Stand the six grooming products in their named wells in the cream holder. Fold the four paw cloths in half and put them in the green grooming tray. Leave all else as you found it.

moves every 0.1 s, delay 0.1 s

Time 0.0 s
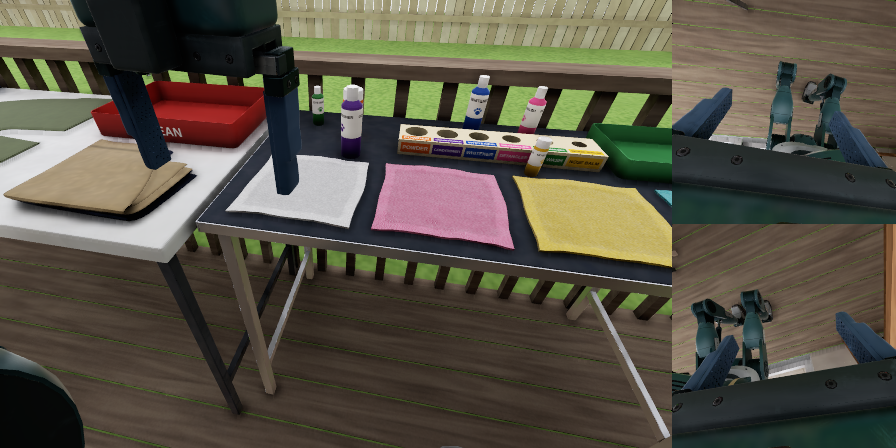C539 R606528259500600500595500469110e612493187 L478532308501600500595500468110e406482284 E518539

hold
E490499
E465495
E432491
E405487
E395486
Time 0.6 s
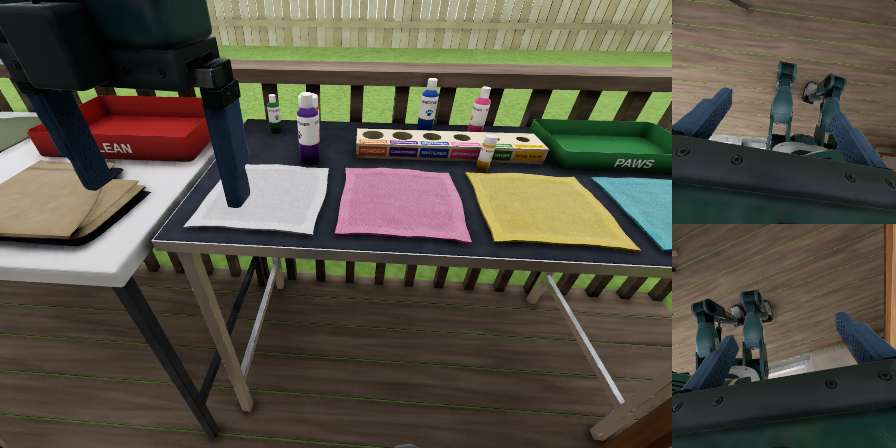C538 R599528276500600500599500486110e617493206 L464533303500600500599500485110e398483266 E508538

E405488
E434492
hold
hold
hold
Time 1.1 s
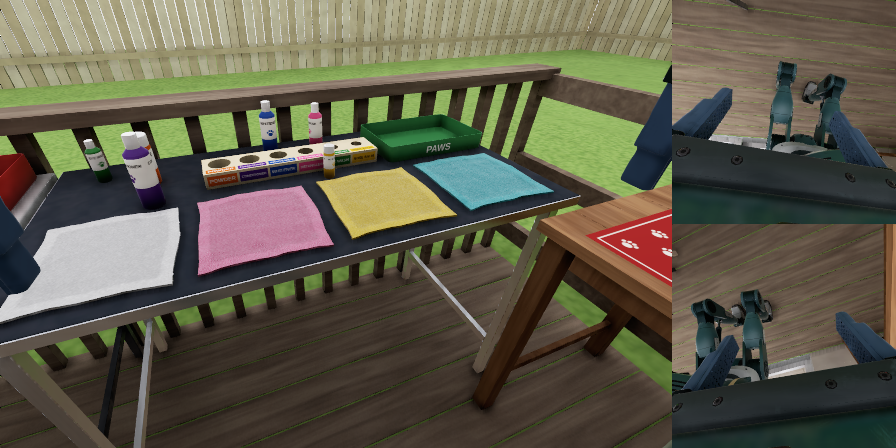C535 R573529310500600499597500525110e617494253 L438534282500600501597500525110e392484223 E486535

hold
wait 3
E492512
E475538
E454571
E439595
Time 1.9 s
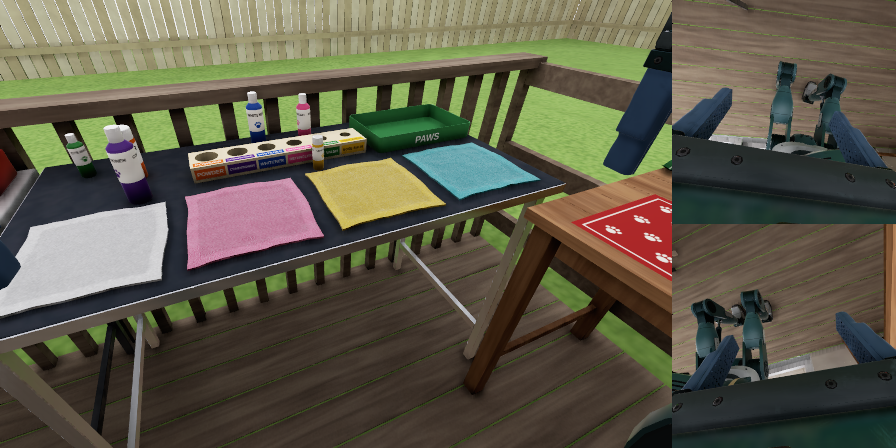C538 R570528314500600499596500529110e616493258 L436533280500600501596500529110e392483219 E483538

E435600
E446584
E466552
hold
hold
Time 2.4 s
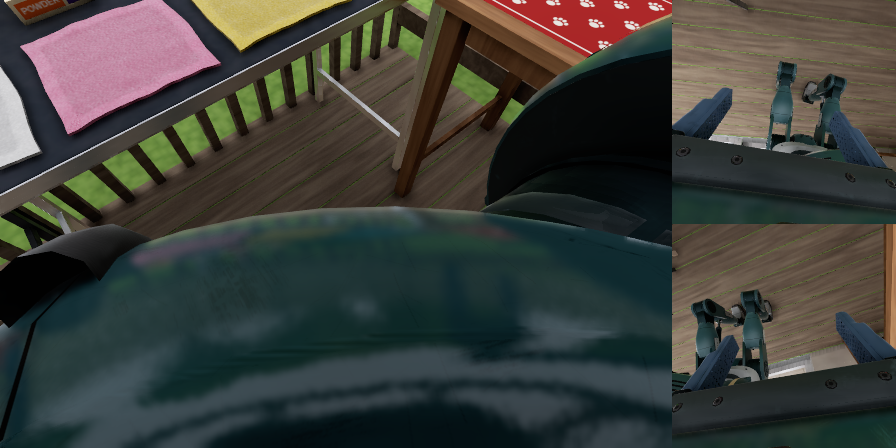C564 R542520337500600499583500556110e602485297 L424524266500600501583500555110e399474195 E466564

hold
hold
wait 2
E503498
E521486
E551465
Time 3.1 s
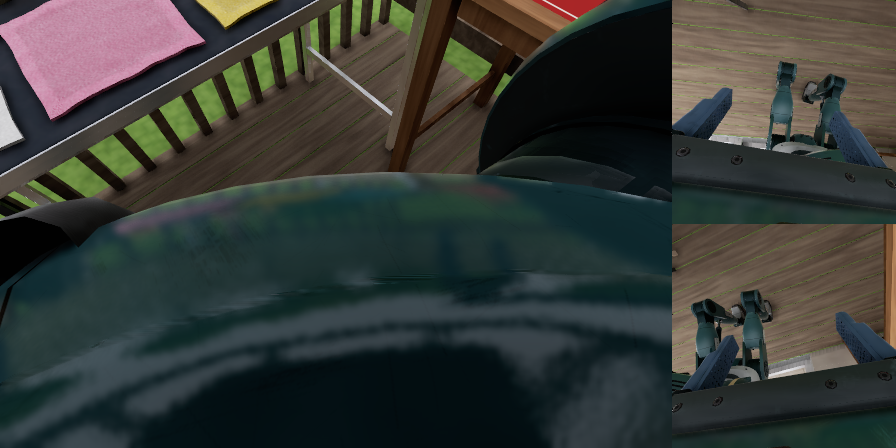C565 R541520338500600499582500557110e602484299 L424524265500600501583500556110e400474194 E465566

E583443
E604429
E607427
E589439
E556461
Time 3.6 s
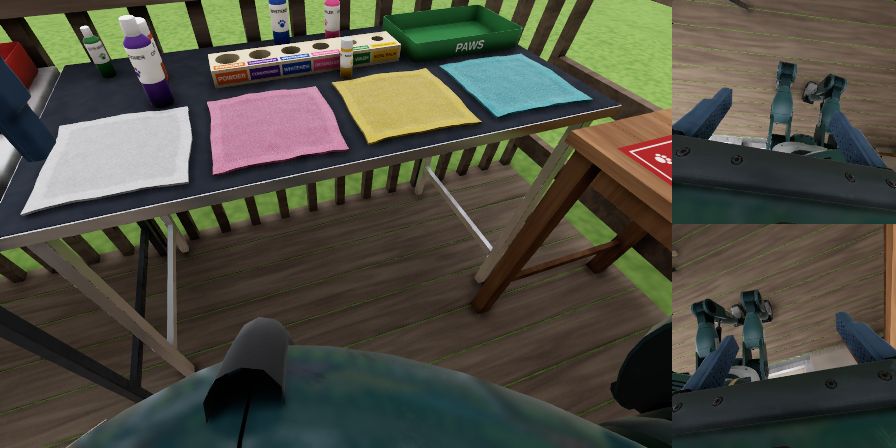C547 R582525304500600500599500514110e619490242 L445529291500600501599500514110e392479238 E492548

hold
hold
hold
hold
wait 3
R500496500e500496500 L500496500e500496500
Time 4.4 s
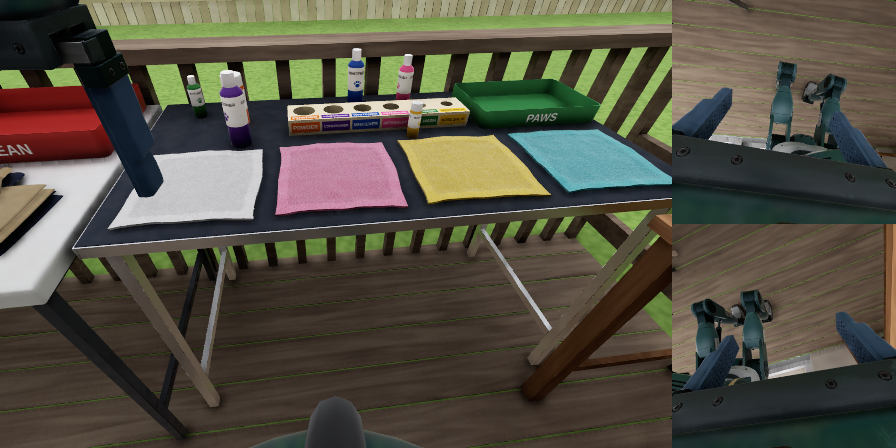C542 R591527291500600500600500500110e619492224 L454531297500600501600500500110e394481252 E500542

R500488500e500488500 L500488500e500488500
R500480500e500481500 L500480500e500481500
R500475500e499477500 L500475500e501478499
R500475500e498477500 L500475500e501478499
R500477500e499479500 L500477500e500479500
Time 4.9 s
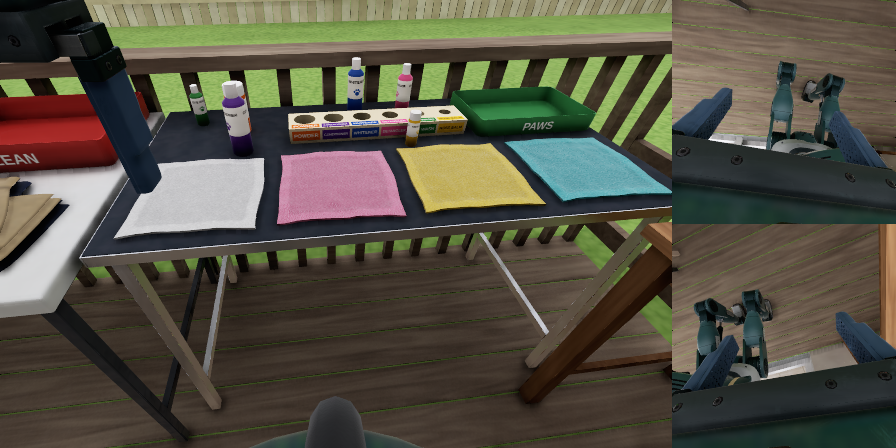C542 R591526291500600500600500500110e619491224 L454530297500600501600500500110e394481252 E500542

R500480500e500480500 L500479500e500480500
R500481500e501481500 L500481500e500480500
R500481500e501481500 L500482500e500480500
R500483500e501481500 L500484500e499481501
R500489500e502485500 L500489500e499484501
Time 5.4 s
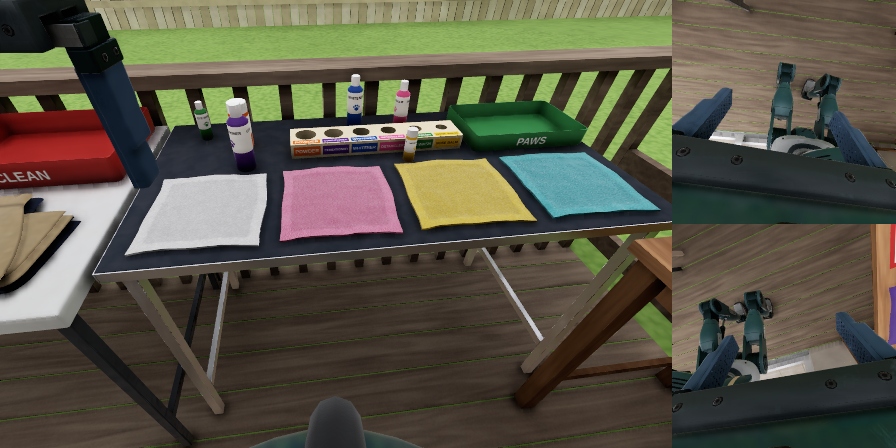C542 R592525291500600500600500500110e619491224 L454530297500600501600500500110e394481251 E500542

hold
R500500500
hold
hold
hold
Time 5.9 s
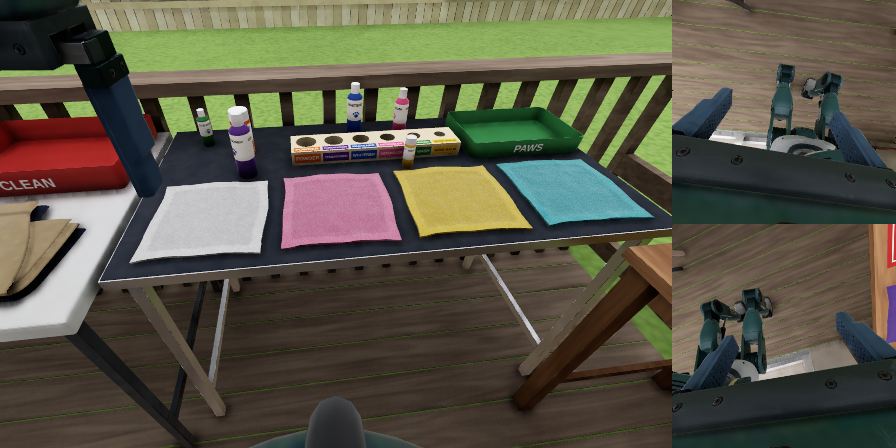C542 R591527291500600500600500500110e619492224 L454531297500600500600500500110e394481252 E500542

hold
L501500500500499499500
L503500500500498497500
L505500499500497494500e497501495
L507499499500495492500e496501492
L509498500500493489500e495502490
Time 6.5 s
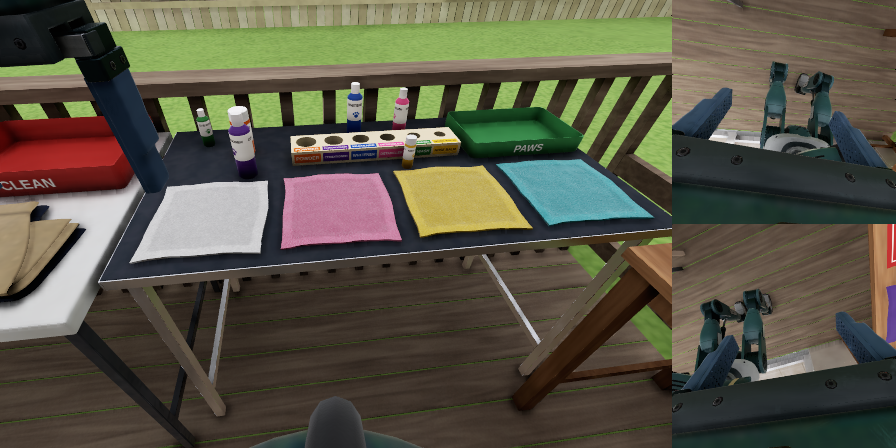C542 R591527291500600500600500500110e619492224 L455531297507600501600493503110e393482251 E500542

L511497501500491486500e493503489
L513495502501489484500e492504487
L515493502500488482500e491506485
L516490504500486479500e491507484
L517485507500484476500e489509483
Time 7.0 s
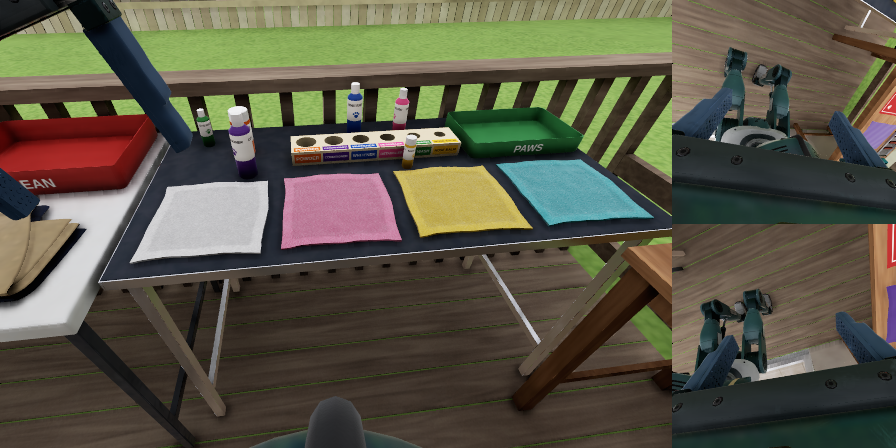C542 R591527291500600500600500500110e619492224 L462529298535593505591465522110e390483244 E500542

L517480509499483473500e488511482
L515475512498481470500e488513481
L511469515497479468500e487515481
L506464519496477466500e486517482
L499461522495476464500e486519482
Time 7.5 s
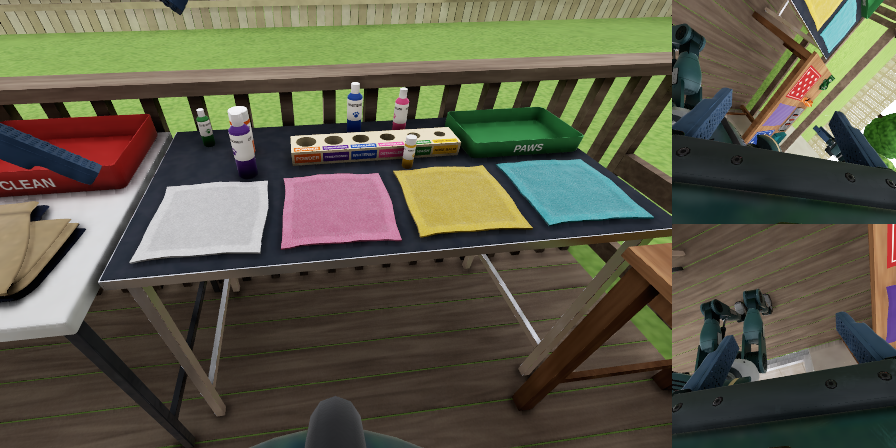C542 R591527291500600500600500500110e619492224 L470515304575562523546427550110e383490235 E500542

L491459525494476462500e487521483
L482458527492475461500e487523485
L472460529490475459500e487524487
L462466531488475458500e487526489
L453476532485475457500e488528492
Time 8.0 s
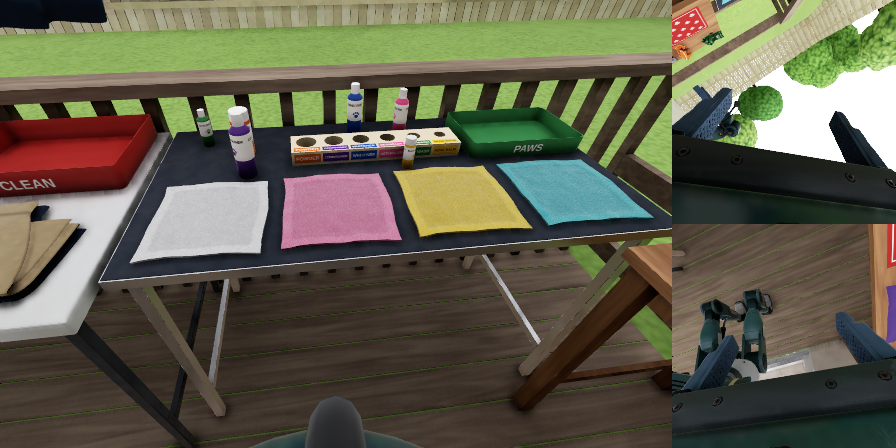C542 R591527291500600500600500500110e619492224 L460493319582507556461434564110e376501226 E500542

L448487532483475457500
L445500531480476458500
L445515529477477459500
L449531526475478460500e491527503
L455543522473480462500e491530508
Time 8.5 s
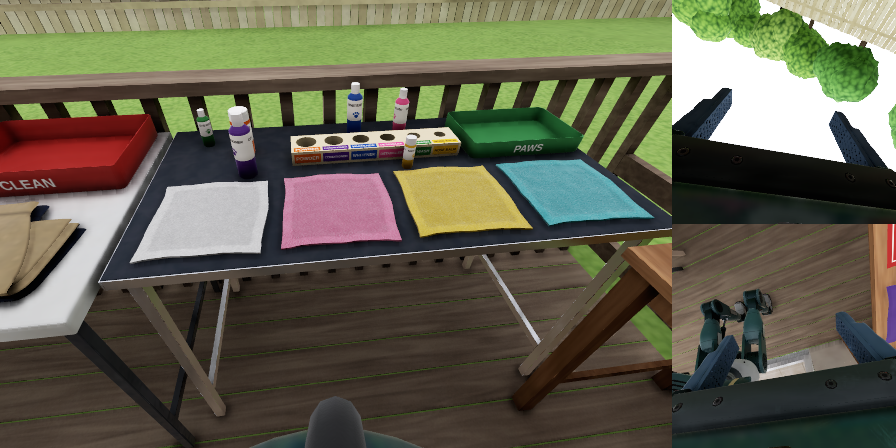C542 R591527291500600500600500500110e619492224 L431493335542483589411513544110e370516223 E500542

L462551518472481464500e492529512
L468553513472482466500e494526514
L476552510472483468500e496522520
L483550507472484470500e496521526
L491548502471485473500
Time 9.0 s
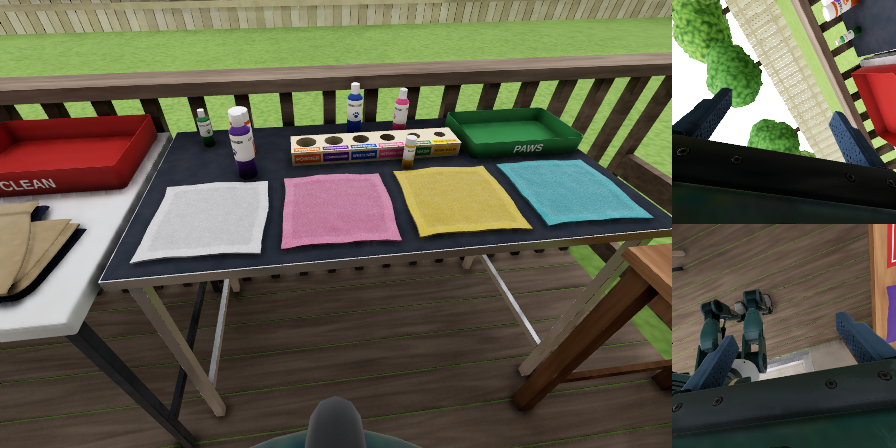C542 R591527291500600500600500500110e619492224 L414521344509519598437577491110e367531230 E500542

L500544497472487477500
L507543491472488482500e502512531
Re500499500 L511539487471489486500e503507532
L514534484471491489500e505503533
Re499499500 L516529483471492491500e507500535
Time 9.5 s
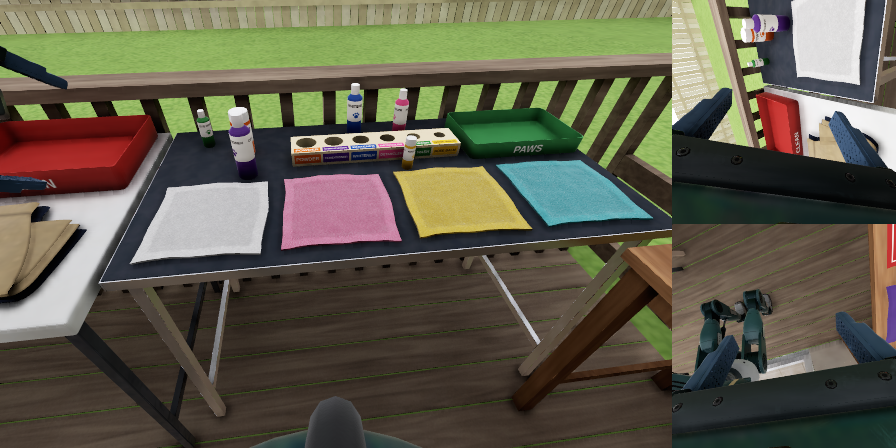C542 R591527291500600500600500500110e620492224 L417544340503564576475575438110e367538246 E500542

Re498499500 L518526485471493492500e510497538
Re498500500 L519519489473493494500e512494539
L519513493475494496500e514492537
L517507495478495498500e516491535
L516504496481496499500e515490529
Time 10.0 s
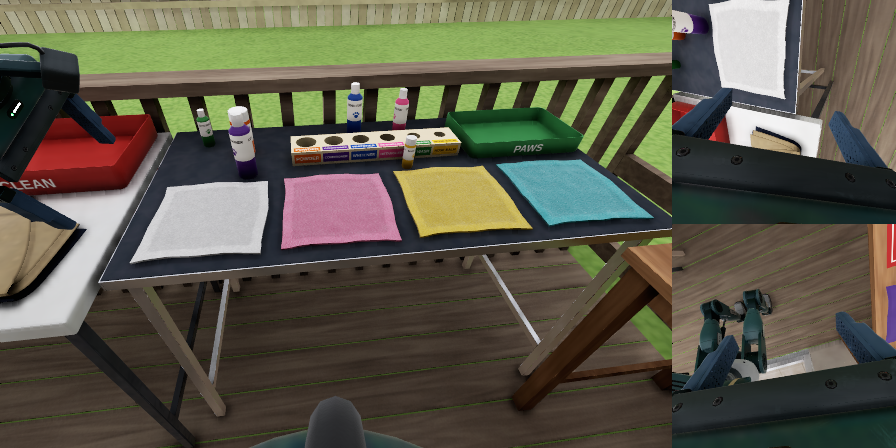C542 R591527291500600500600500500110e619491224 L427555333506593536492536407110e372536266 E500542

L514502495484496500500e515490525
L512500495486496501500e514492522
L510499496488497502500e513490518
L509498496490498502500
L507497496492498502500
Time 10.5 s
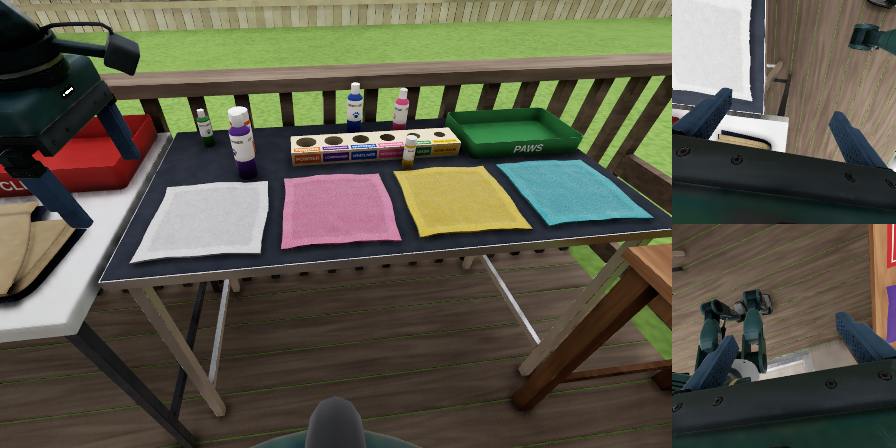C542 R591527291500600500600500500110e619491224 L434555331502600509498509400110e380530279 E500542

L505497497494498502500
L503498498496499501500
L502499499498500501500
hold
L500500500500500500500
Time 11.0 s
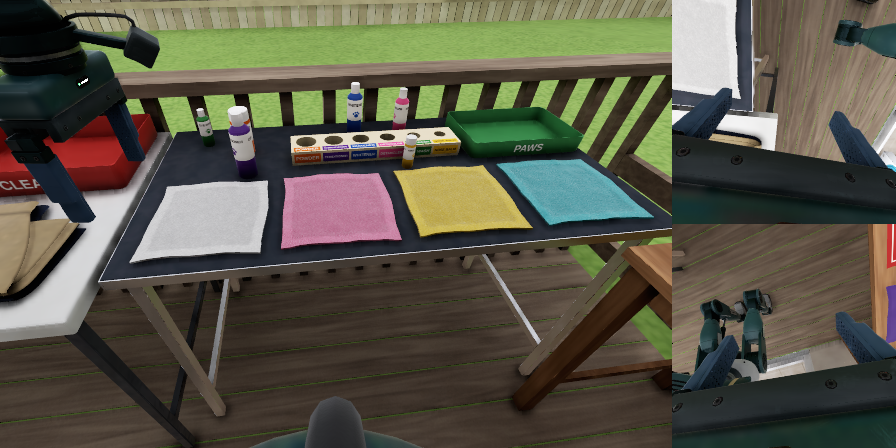C542 R591527291500600500600500500110e619491224 L436554330500600500500500400110e384528284 E500542

hold
hold
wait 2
R498501502501501502500
R495503504502503504500
R493504505503505505500
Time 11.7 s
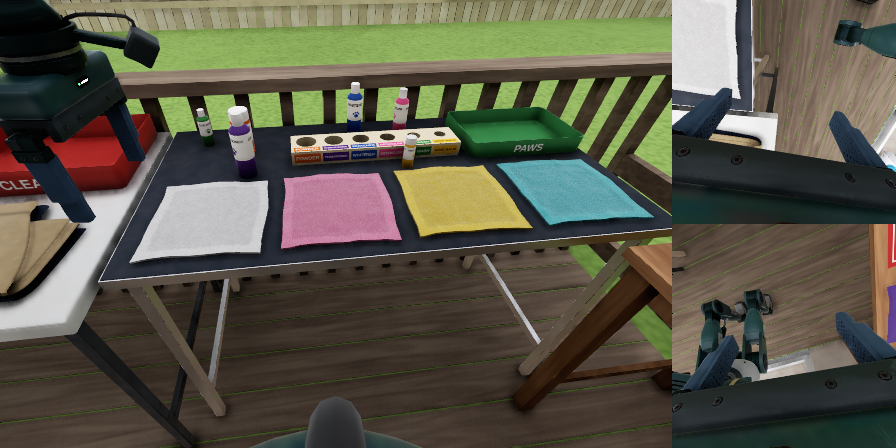C542 R591527291499600500600501500110e619492224 L436554330500600500500500400110e384528284 E500542

R491504507503507507500
R488505509504509510500e504505498
R485505511505510512500e504506497
R483505512505512514500e505507497
R481504514504514517500e506509497
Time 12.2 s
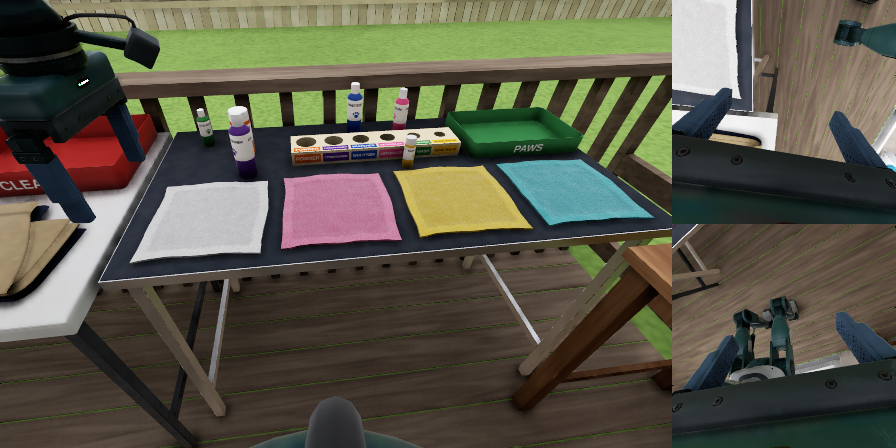C542 R585530296483598508597518486110e621494223 L436554330500600500500500400110e384529284 E500542

R478502515504516519500e506510497
R476499517503518521500e507512497
R476496519502520524500e507512498
R476493520501522527500e508514497
R476489521499523530500e508515498
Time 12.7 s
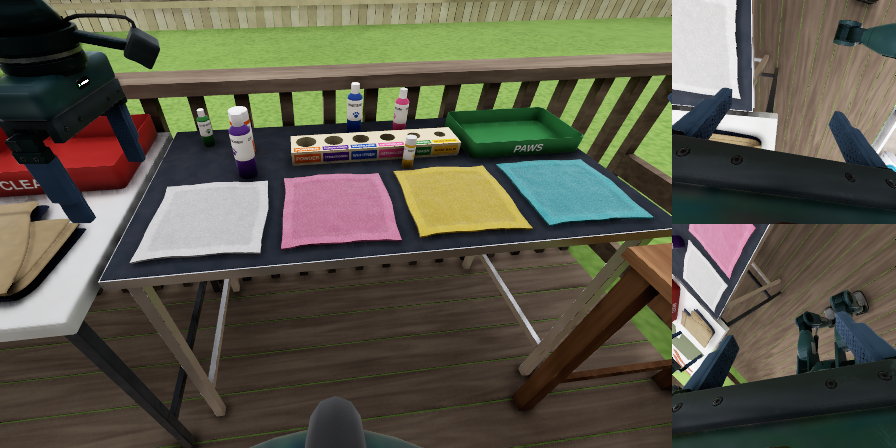C542 R573530304454585524575552459110e624500222 L436554330500600500500500400110e384529284 E500542

R477485522497523533500e508516499 L500500500
R480482523495524535500
R485479525492525537500
R490477525489524540500
R495477526487524543500e508520503
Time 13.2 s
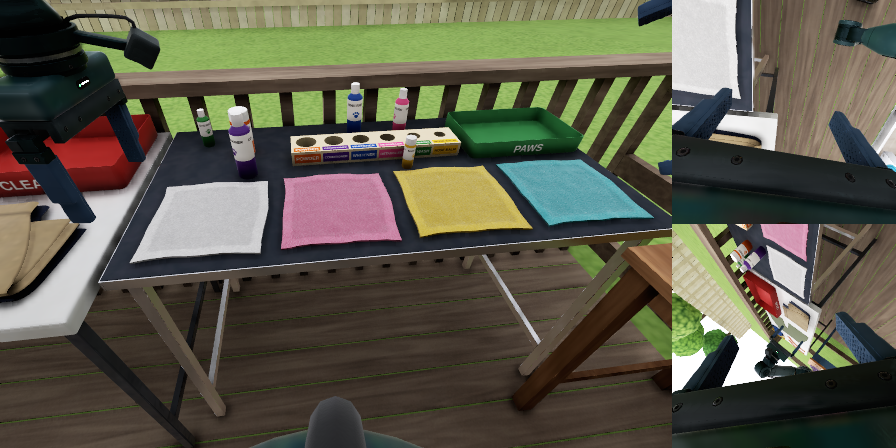C542 R561521317427549547507574433110e628508222 L436554330500600500500500400110e384529284 E500542

R501478527485523544500e508520504
R507479527482523546500e507519505
R513483527481522548500
R519489527480521550500
R525497527478520550500
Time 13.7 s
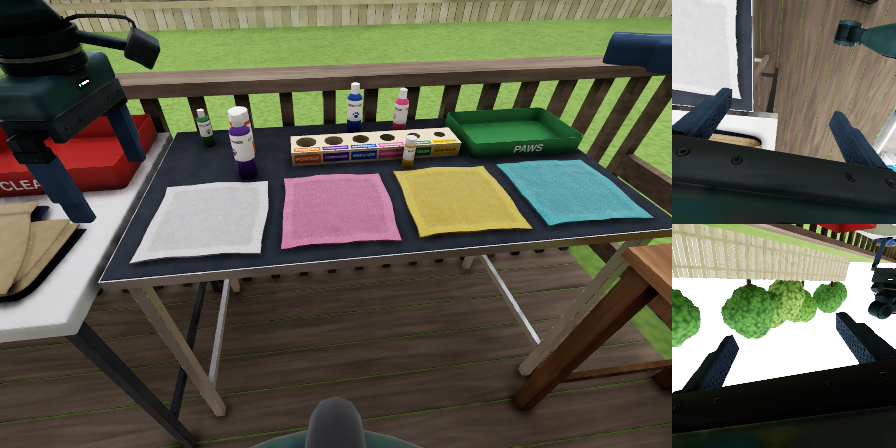C542 R563510331430504572430520431110e632518224 L436554330500600500500500400110e384529284 E500542

R527506525478519550500
R529515523478519551500e505520510
R529523520478519550500e504517510
R528531516478519549500
R526541511478520548500
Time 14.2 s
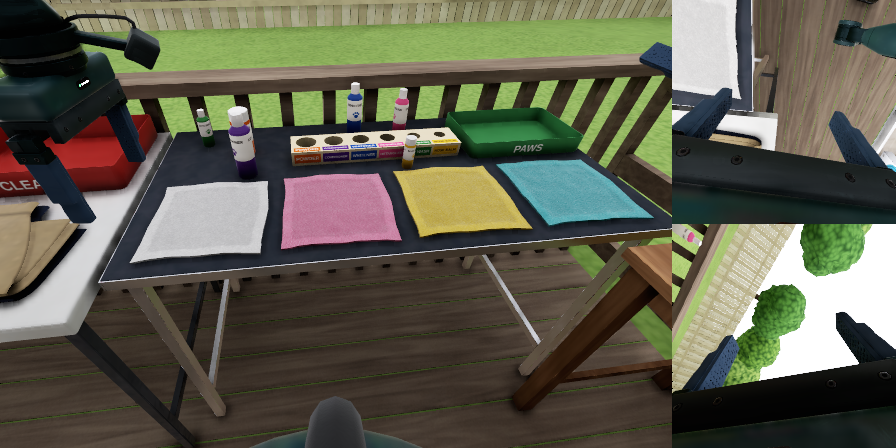C542 R577515344467490594439427471110e635528229 L436554330500600500500500400110e384529284 E500542

R523547506478521545500
R519551500479521542500
R516553495479523540500
R515550492480525538500
R514545490481526536500
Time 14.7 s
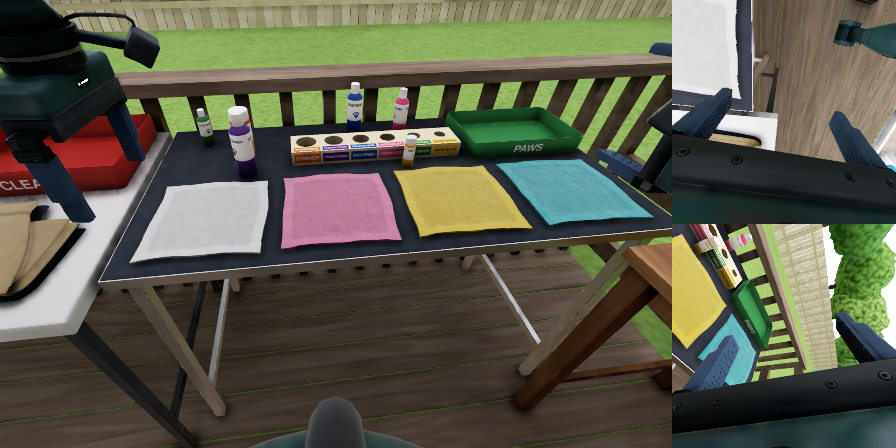C542 R589540346504519598515403519110e636534236 L436554330500600500500500400110e384528284 E500542

R510540488482526534500e498513521 Le501500500
R505535486482527532500e498511525
R499527487482525529500e496509528
R493519489482521526500e496507527
R488512490483518524500e494505528 Le500497499
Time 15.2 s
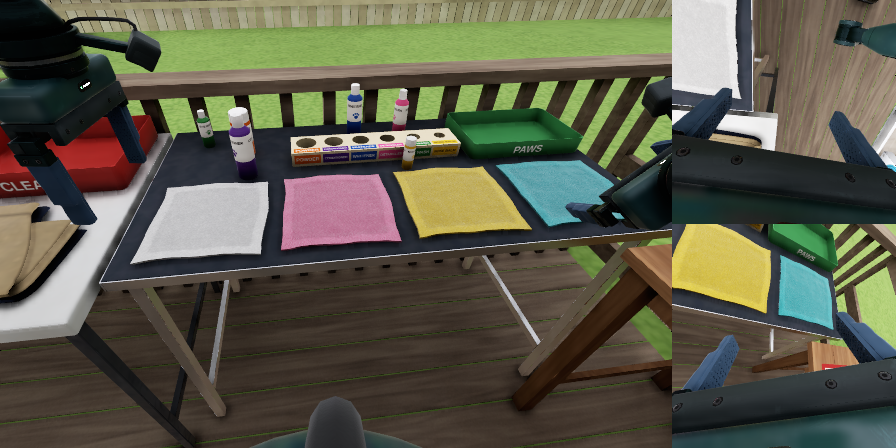C542 R593562340523561576578442523110e635542248 L436554330500600500500500400110e384529284 E500542

R483506490484515521500e493504527
R481503489484512518500e491502527
R481500487485510515500e492500522
R482497486485509513500e491499522
R483495486486508510500e492498520
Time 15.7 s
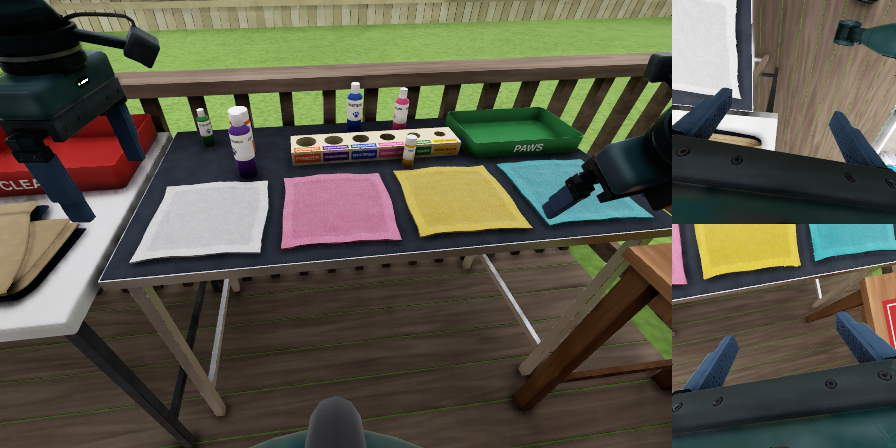C542 R584564333512587548598481510110e631543261 L436554330500600500500500400110e384528283 E500542

R484494487488506508500
R486493488489504507500
R489493489490503505500
R491494490492502504500
R492495492494502503500
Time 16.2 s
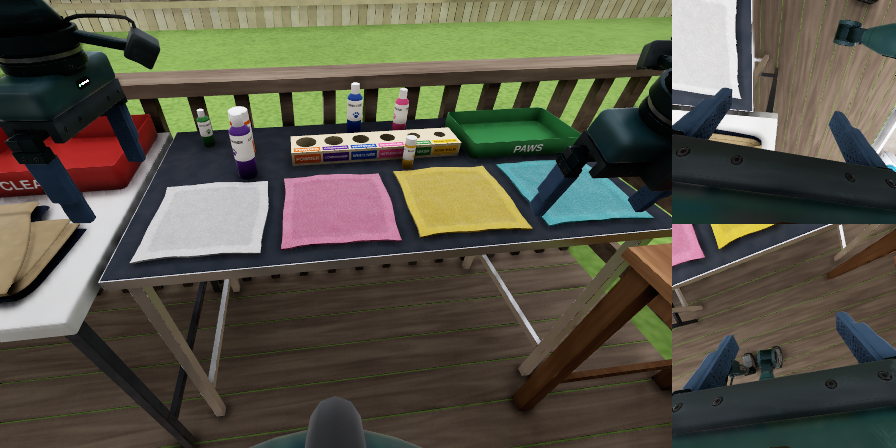C542 R576561326503597525600497502110e627542271 L436554330500600500500500400110e384528283 E500542

R494495494495501502500
R497496496496501501500
hold
R499500499
hold
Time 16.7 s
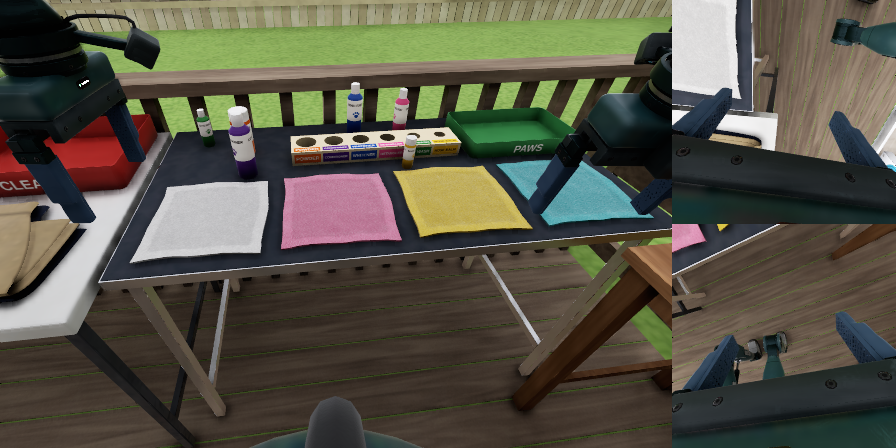C542 R574559323500598517600500500110e625541274 L436554330500600500500500400110e384528283 E500542

hold
hold
B501499500
B507497501
B517494503
B527491505
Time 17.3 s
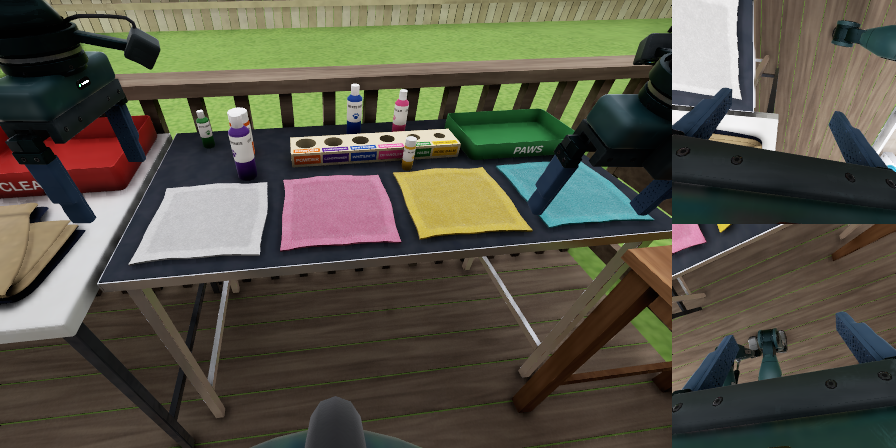C542 R573559323500598518600500500110e625541273 L436554330500600501500501400110e384528283 E500542

B536488507
B544485508
B550482509
B555480510
B560479511
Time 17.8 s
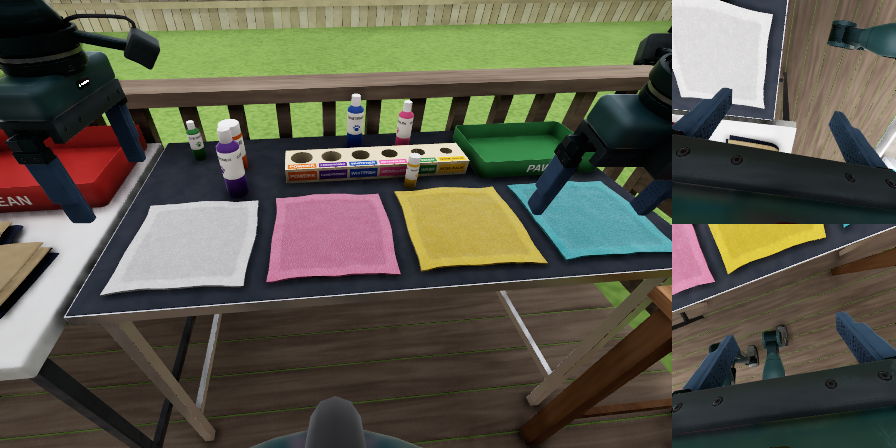C542 R573559323500598517600500500110e624541270 L436554330500600500500500400110e383528281 E500542

B563478511
B563477511
B562478511
B560479511
B557480511
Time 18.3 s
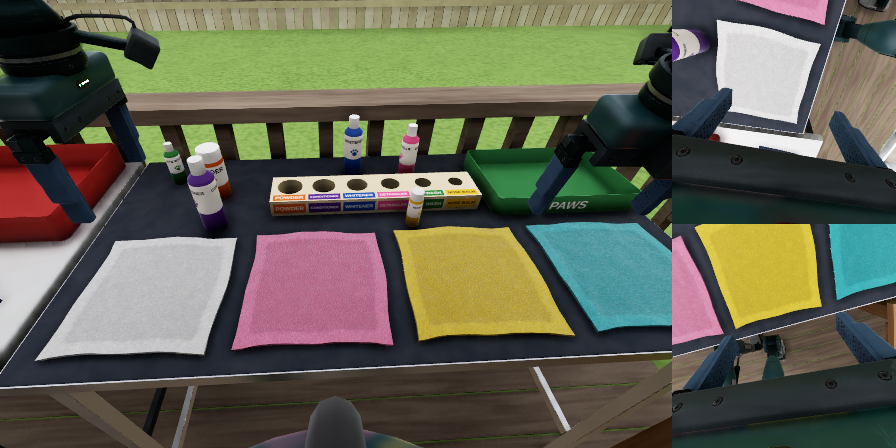C542 R573559323500598517600500500110e624541270 L436554330500600500500500400110e383528280 E500542

R500500500 B552482510
B545484508
B537487506
B528490505
B519493504
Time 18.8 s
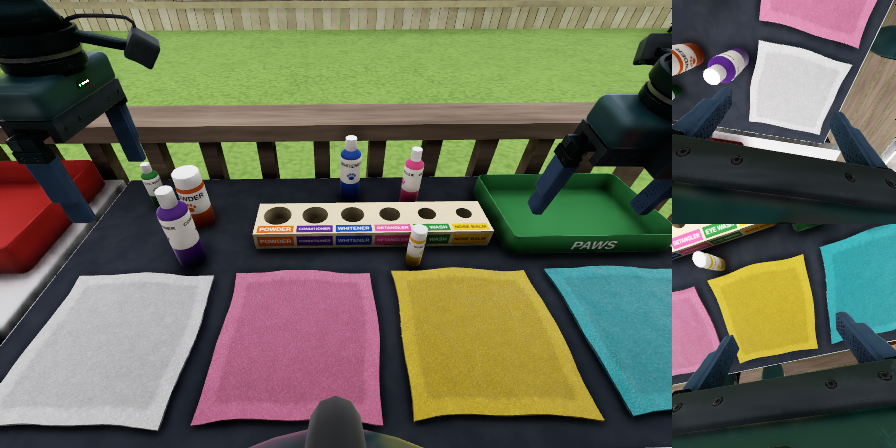C542 R573559323500599517600500500110e625541272 L436554330500600500500500400110e383528282 E500542

B510496502
hold
hold
hold
hold
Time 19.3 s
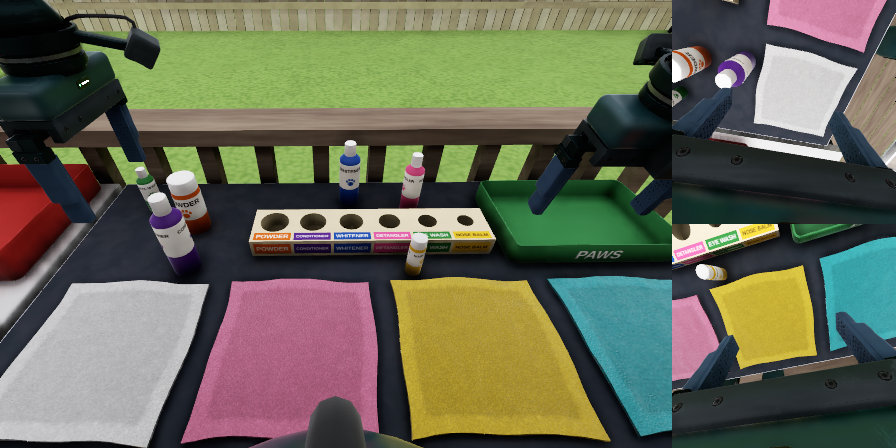C542 R574559323500598517600500500110e625541274 L436554330500600500500500400110e384528284 E500542

L500500501
L499501505
L498502512500500500494e503496503
L497503521e506488504
L495503529500500500491e509487507
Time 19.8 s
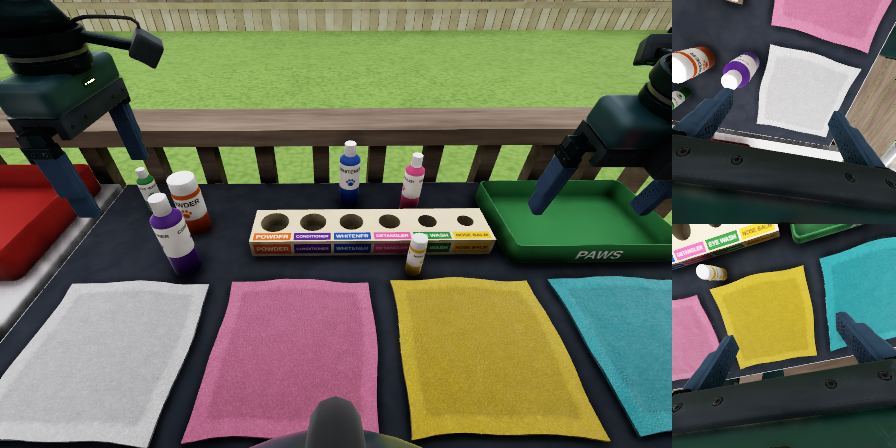C542 R574559323500598517600500500110e625541273 L435555333500600500500500400104e385527284 E500542

L494504535e513492512
L493505538500500500495e516497516
L493505538e517499516
L493505539501500500495
L493505539
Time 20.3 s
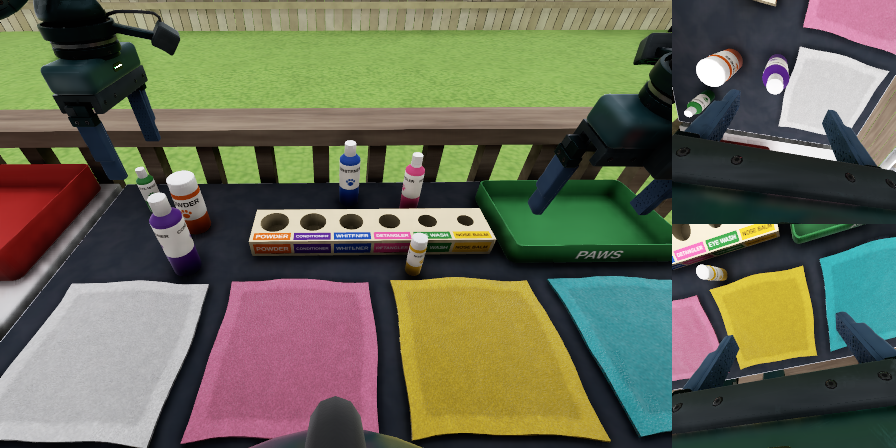C542 R574559323500598517600500500110e625541274 L432557353500600500500500400090e392523291 E500542

L493506539500500500494
L494509538
L495513536500500500495
L495519532
L496525529
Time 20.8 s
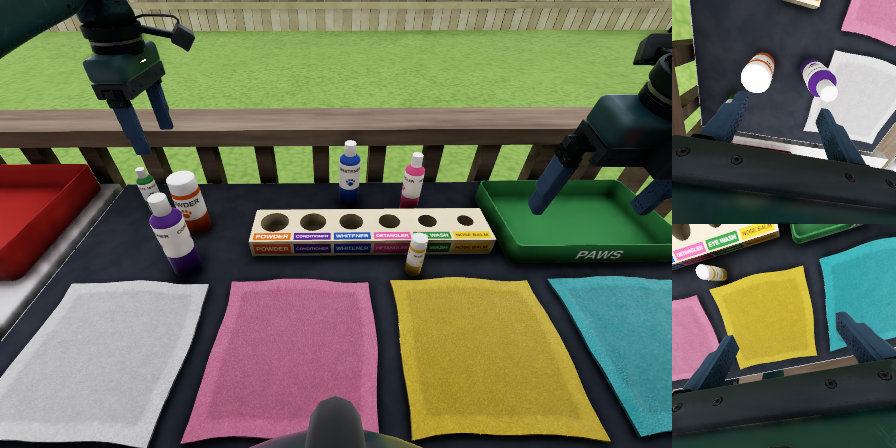C542 R574559323500598517600500500110e625541274 L428562373501600499500499400078e407524302 E500542

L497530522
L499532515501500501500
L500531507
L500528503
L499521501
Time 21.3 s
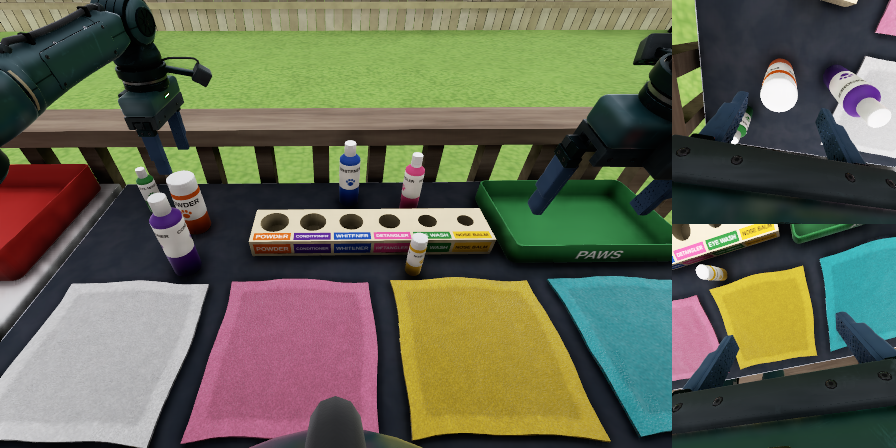C542 R574559323500598517600500500110e625541274 L427578382500600500500500400078e418531308 E500542

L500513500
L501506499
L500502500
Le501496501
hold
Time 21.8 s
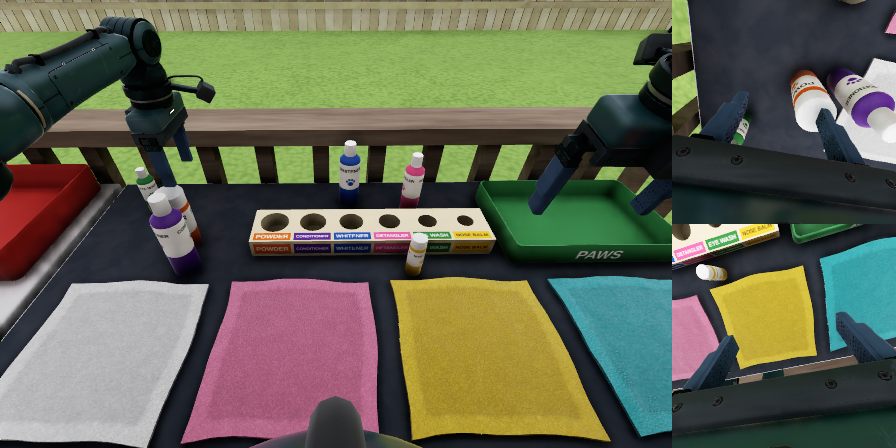C542 R574559323500598517600500500110e625541274 L427583382500600500500500400078e417534308 E500542

hold
L500496499500500500497
L500490498500500500494
L500483496
L501478494500499500497
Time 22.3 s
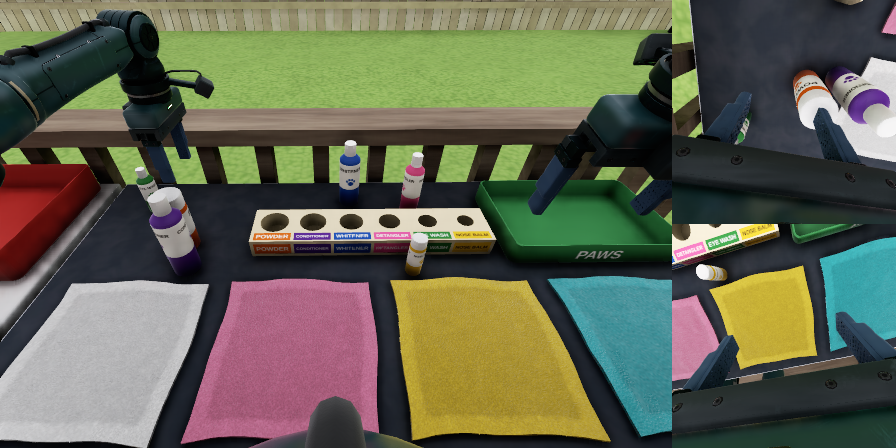C542 R574559323500598517600500500110e625541274 L427580381500600500500500400072e416532307 E500542

L501479490
L502483486500500499495
L502490480
L503496475500500500496
L503498473
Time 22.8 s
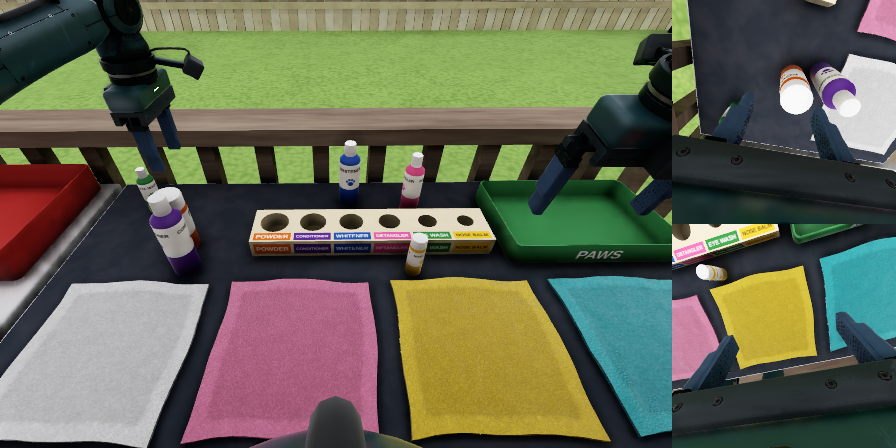C542 R574559323500598517600500500110e625541274 L428571373500600500500500400060e408529303 E500542

L503498472499500500495e476500484
L503500472e479498485
L503501473
L503505477
L502509481
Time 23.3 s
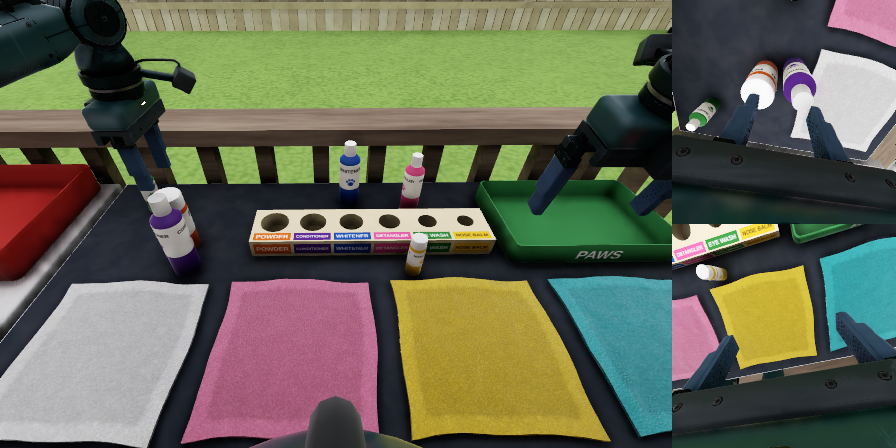C542 R574559323500598517600500500110e625541274 L430571359500600500501500400055e395529294 E500542

L501509487
L501506492
L501504496
hold
hold
